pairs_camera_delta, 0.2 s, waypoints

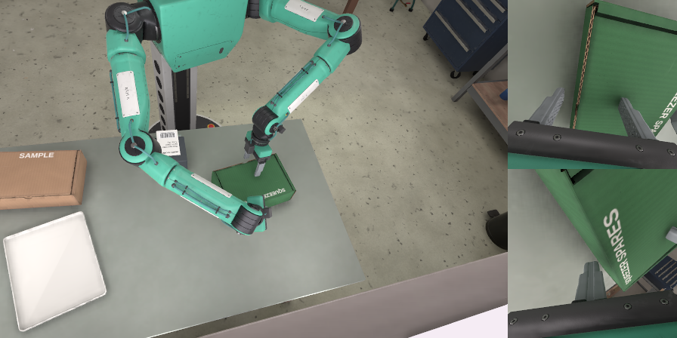R 36 141 1097, 27 0 96, -9 -100 2, 0. L -6 -17 1158, -22 67 71, 44 72 -54, 80. Base. Camera 1058, 17 -50 -85

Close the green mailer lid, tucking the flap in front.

R: position x=+1 y=+1 z=-30 rotation rx=-5.2 ry=-0.8 rz=-1.7 | L: position x=+7 y=-13 z=-19 rotation rx=+2.3 ry=-0.7 rz=+1.5 grip=-40 | base forward=+0 left=+0 turn_left=+0.0
